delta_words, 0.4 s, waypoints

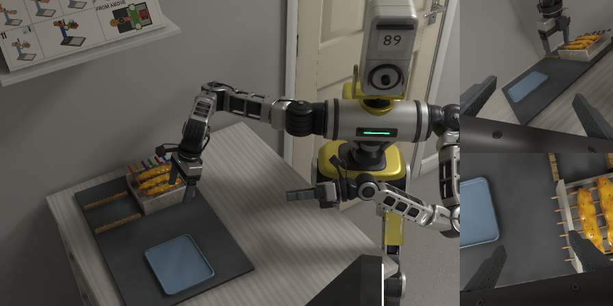R -197 1141 1242, -30 94 -15, -47 -1 88, 90. L 125 1092 1154, -99 12 -1, 7 64 77, 110. Base. Camera 1258, -3 63 78, 100 4 0

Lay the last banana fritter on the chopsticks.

R right 56 down 28 near 82 tipaway 1 tipright 3 L right 0 B500500500
